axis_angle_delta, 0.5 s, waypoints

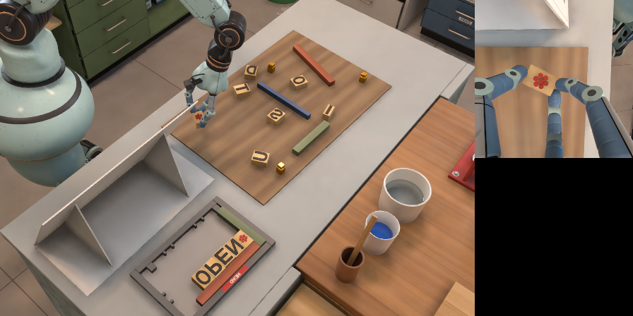R 136 -430 80, -34 18 -92, 57 82 -5, 30, tips 0 -47 147, 8 6 148, -9 6 147. Base. Camera -575 -1095 1116, 49 37 -79, 61 -79 1

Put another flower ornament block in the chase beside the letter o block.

position: 0.9 -13.7 -0.1; rotation: -0.35 0.20 0.91 7.4; gripper: 1.5; thumb: 0.0 1.1 -0.1; index: 0.1 -0.7 -0.1; middle: -0.1 -0.7 -0.1
base: 0.1 0.0 0.0
